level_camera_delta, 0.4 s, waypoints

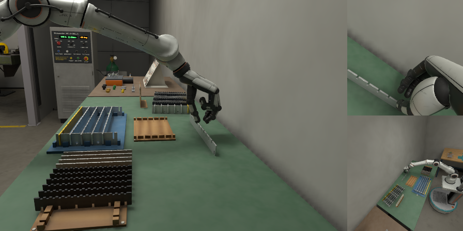R 116 269 957, 5 100 1, 99 -5 15, 13, tips 21 49 177, 34 83 178, 9 83 177, -14 57 94, -30 56 84. Base. Camera 344, 1 26 96, 100 -2 0

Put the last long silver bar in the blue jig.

R499537500501500499501t500500500i500499500r500500499l500500500 B500500500
